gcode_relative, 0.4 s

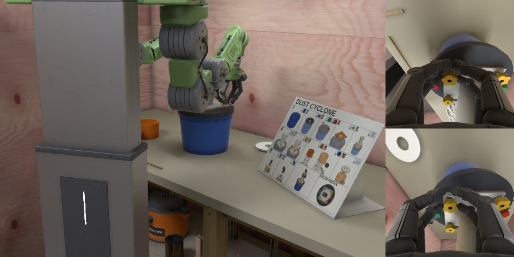R 610 -220 214, 14 15 -98, -76 65 0, 8, tips 19 -13 144, 18 10 143, -18 22 147, -18 -21 147. L 625 -39 210, -14 -16 -98, 76 -65 -1, 0, tips 18 10 142, 18 -3 140, -18 -20 146, -18 21 146. Base. Camera -1178 -579 594, 93 26 -27, 27 -96 0

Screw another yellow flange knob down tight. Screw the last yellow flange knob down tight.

T1 G91 G1 X-0.9 Y0.3 Z0.0 A0.0 B-0.2 C-2.5 S36.7
T1 M100 (thumb) 0.0 -4.9 0.8
T1 M100 (index) 0.0 6.1 0.6
T1 M100 (middle) 0.0 6.5 1.0
T1 M100 (ring) 0.0 -6.6 1.0
T2 G91 G1 X-0.3 Y-0.6 Z0.2 A-0.2 B0.0 C-2.6 S38.8
T2 M100 (thumb) 0.0 10.1 2.8
T2 M100 (index) 0.0 -14.2 2.9
T2 M100 (middle) 0.0 -15.2 4.2
T2 M100 (ring) 0.0 15.0 4.1
